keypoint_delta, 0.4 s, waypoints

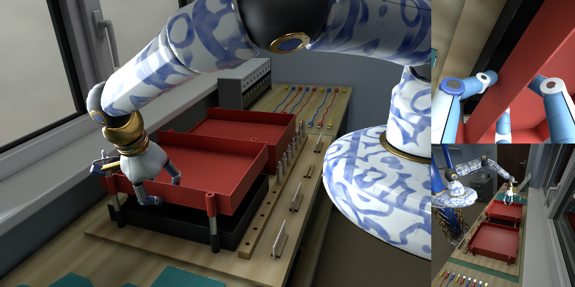R -150 398 620, 15 93 34, 38 -37 85, 18, tips 0 -17 147, 15 9 147, -14 8 147. Base. Camera 519, -4 42 90, 100 8 0

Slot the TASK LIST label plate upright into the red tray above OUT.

R512440492485515465508486537t500477499i519511500m481511500 B500500500
